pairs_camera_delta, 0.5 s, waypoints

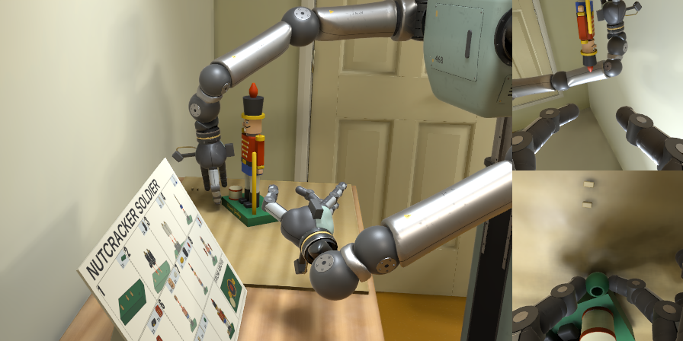R -100 64 1525, 11 94 33, -10 -32 94, 18, tips 0 -19 145, 23 80 144, 0 17 146, -23 84 142. L 60 41 1119, -26 -53 81, -94 -4 -33, 36, tips 0 27 145, 23 -100 131, 0 -26 147, -23 -102 129. Base. Camera 590, 2 -95 -32

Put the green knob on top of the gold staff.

R: position x=-9 y=-73 z=-4 rotation rx=-12.7 ry=+4.8 rz=+6.1 grip=-15 thumb thumb_x=+0 thumb_y=+13 thumb_z=-5 index index_x=+0 index_y=-2 index_z=+1 middle middle_x=+0 middle_y=-20 middle_z=-8 ring ring_x=+0 ring_y=-3 ring_z=+2 | L: position x=+5 y=-6 z=+35 rotation rx=-4.8 ry=+8.1 rz=-3.4 grip=+1 thumb thumb_x=+0 thumb_y=+0 thumb_z=+0 index index_x=+0 index_y=-3 index_z=-3 middle middle_x=+0 middle_y=+0 middle_z=+0 ring ring_x=+0 ring_y=+0 ring_z=+0 | base forward=+0 left=+0 turn_left=+0.0
